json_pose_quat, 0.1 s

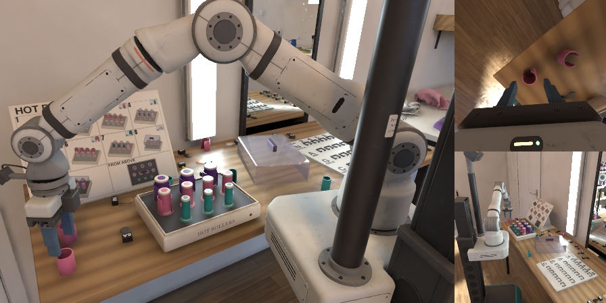R 151 656 81, 0 1 -100, 97 -23 0, 55. Base. Camera -446 467 533, 88 -23 -41, -24 -97 3
{"arm": {"position": [0.151, 0.656, 0.081], "rotation": [0.002, -0.783, -0.622, -0.003], "gripper": 0.055}, "base": [0.000, 0.000, 0.000]}

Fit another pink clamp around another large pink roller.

{"arm": {"position": [0.150, 0.658, 0.076], "rotation": [0.004, -0.780, -0.626, -0.005]}}
